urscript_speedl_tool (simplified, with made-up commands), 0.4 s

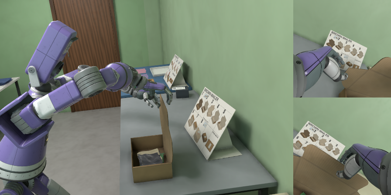R 40 445 1195, 26 97 2, 96 -26 9, 32, tips 15 23 124, 21 70 125, 4 71 125, -13 71 121. L 1 543 1435, 37 50 -79, -91 0 -42, 32, tips 15 -24 124, 21 -71 125, 4 -70 125, -13 -71 122. Base. Camera 779, -3 33 95, 100 9 0

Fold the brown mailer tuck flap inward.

right: speedl(in_tool([0.000, -0.002, 0.003, 0.00, 0.00, 0.00]), a=5)
right: rq_move(184)
right: set_thumb([0.000, 0.015, 0.000])
right: set_index([0.000, -0.013, 0.000])
right: set_middle([0.000, -0.013, 0.000])
right: set_ring([0.000, -0.010, 0.000])
left: speedl(in_tool([0.000, 0.000, 0.000, 0.00, 0.00, 0.00]), a=5)
left: rq_move(171)
left: set_thumb([0.000, 0.000, 0.000])
left: set_index([0.000, 0.000, 0.000])
left: set_middle([0.000, 0.000, 0.000])
left: set_ring([0.000, 0.000, 0.000])
set_base([0.000, 0.000, 0.000])
